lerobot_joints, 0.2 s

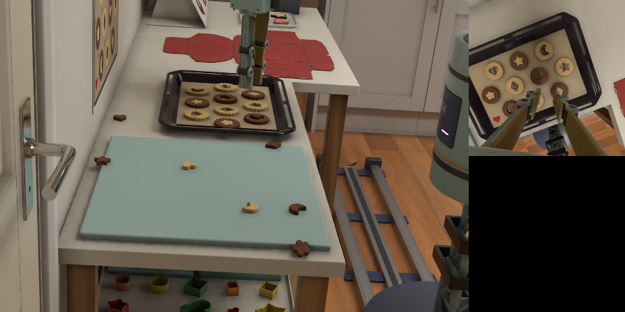R joints 12 39 133 -3 8 19, 575 -119 864, 0 -1 -100, -48 -88 1, 36. Torso joints 160. Camera 685 1638 1399, -4 -92 -39, -100 2 7
{"j1.pos": 12.1, "j2.pos": 39.4, "j3.pos": 132.5, "j4.pos": -2.7, "j5.pos": 7.9, "j6.pos": 19.2, "grip.pos": 21, "t1.pos": 160.3}

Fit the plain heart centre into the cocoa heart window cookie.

{"j1.pos": 6.5, "j2.pos": 39.3, "j3.pos": 131.5, "j4.pos": 0.9, "j5.pos": 9.1, "j6.pos": 13.7, "grip.pos": 21, "t1.pos": 160.2}
